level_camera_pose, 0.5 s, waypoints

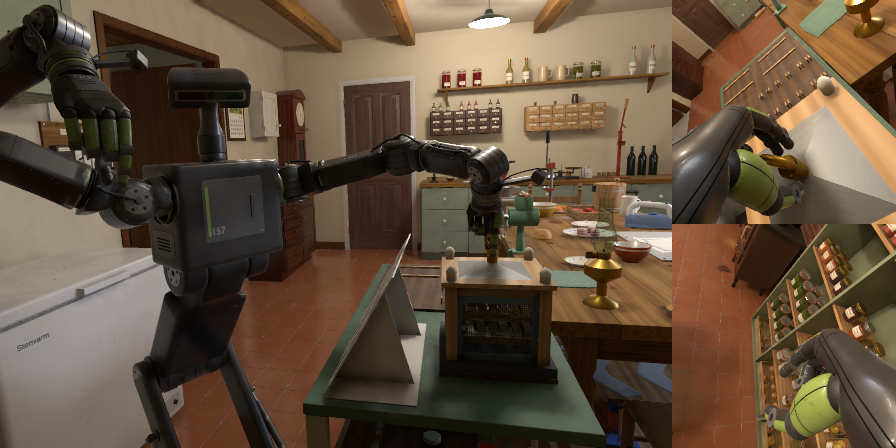R -299 27 608, 0 100 0, 71 0 -70, 22, tips 15 21 124, 15 72 125, 6 43 74, -10 40 66, -21 39 60. L 353 248 1022, 2 100 0, -27 1 -96, 37, tips 15 -21 125, 24 -73 126, 6 -73 126, -10 -40 66, -21 -39 60. Base. Camera 514, -1 17 99, 100 4 0
R425507402500600500571500430022t500500500i500500500m500500500r500500500l500500500 L588562506502600500473501404037t500500500i500500500m500500500r500500500l500500500 B500500500

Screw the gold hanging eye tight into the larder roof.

L588562506502600500472501404019t500491500i500511500m500511500l500499500
